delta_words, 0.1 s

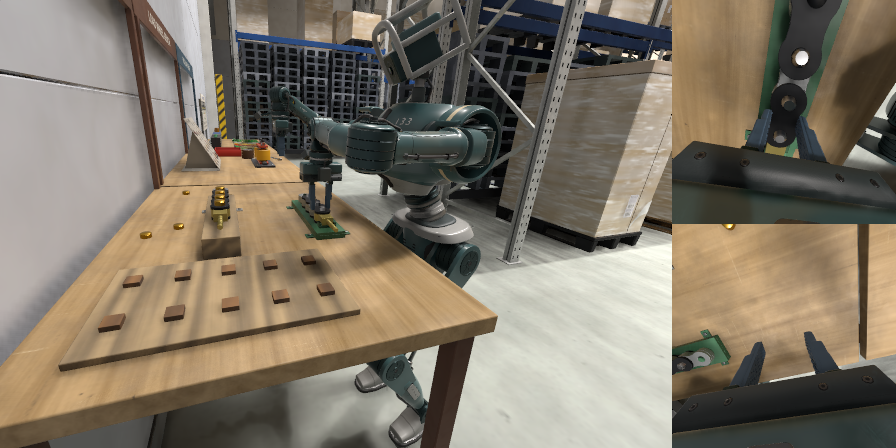R -213 143 1231, 0 100 -1, -28 1 96, 55. L -37 244 849, 0 100 0, 94 0 33, 34. Base. Camera 307, 1 33 94, 100 -4 0

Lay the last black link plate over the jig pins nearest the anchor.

R left 5 down 1 near 8 tipaway 0 close 13 L down 2 open 14 B500500500
